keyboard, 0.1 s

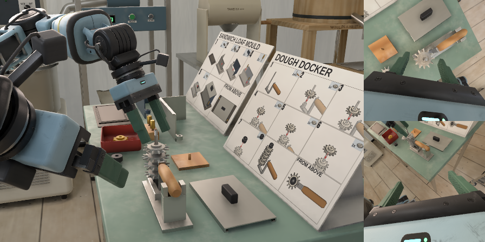R -127 198 412, 25 65 71, 93 5 -37, 110. L -60 298 789, 39 89 -22, -47 -1 -88, 69. Camera 434, 0 33 94, 100 1 0

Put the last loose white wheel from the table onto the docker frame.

L> a2 r1 w18 q2
